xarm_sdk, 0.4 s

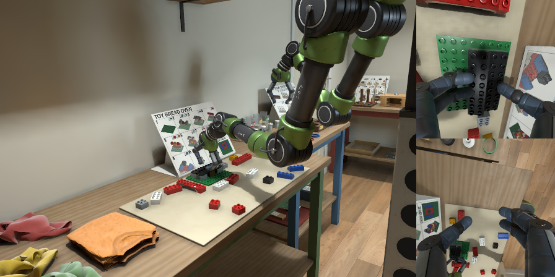R 512 -390 1082, -2 -1 -100, -97 -24 2, 44, tips 0 -31 145, 12 30 147, -12 30 147. L 637 38 856, 22 -1 -97, 97 -5 22, 34, tips 0 26 129, 12 -25 131, -12 -25 131. Base. Camera -192 996 1317, 62 -74 -26, -77 -63 -4
right.set_servo_cartesian([512.0, -389.6, 1082.4, 179.0, -0.1, -76.1])
right.set_gripper_position(295)
right.move_thumb(0.0, -31.0, 145.1)
right.move_index(11.5, 29.7, 146.6)
right.move_middle(-11.5, 30.1, 146.9)
left.set_servo_cartesian([636.8, 37.7, 855.8, 167.1, 0.0, 87.3])
left.set_gripper_position(226)
left.move_thumb(0.0, 25.7, 129.3)
left.move_index(11.5, -24.9, 130.7)
left.move_middle(-11.5, -24.9, 130.6)
base.move(0.0, 0.0, 0.0)

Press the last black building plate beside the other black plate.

right.set_servo_cartesian([512.3, -390.1, 1082.0, 178.9, 0.0, -76.1])
right.set_gripper_position(299)
right.move_index(11.5, 29.5, 146.3)
right.move_middle(-11.5, 30.4, 146.6)
left.set_servo_cartesian([649.5, 20.0, 836.1, 171.6, 0.1, 87.2])
left.set_gripper_position(227)
left.move_thumb(0.0, 25.3, 129.2)
left.move_index(11.5, -24.9, 130.6)
left.move_middle(-11.5, -24.9, 130.5)
base.move(-0.2, 0.0, 0.0)
